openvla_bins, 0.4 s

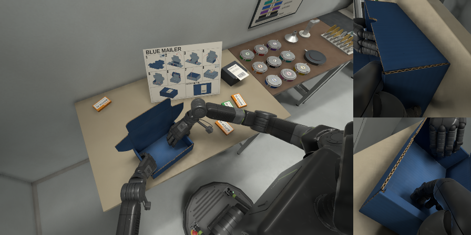R 20 115 938, -2 47 88, -80 52 -29, 84, tips 15 -3 125, 21 96 126, 4 97 126, -13 96 121, -27 96 107. L -159 218 862, -47 -7 88, -78 49 -38, 4, tips 14 -38 122, 20 -57 124, 4 -57 125, -12 -56 121, -28 -56 109. Base. Camera 885, 1 -51 -86

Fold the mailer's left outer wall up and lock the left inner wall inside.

159 106 142 127 132 133 222 128 128 128 128 128 128 128 128 128 128 128 128 128 128 128 156 103 143 127 131 133 0 127 128 128 128 128 128 128 128 128 128 128 128 128 128 128 128 128 128
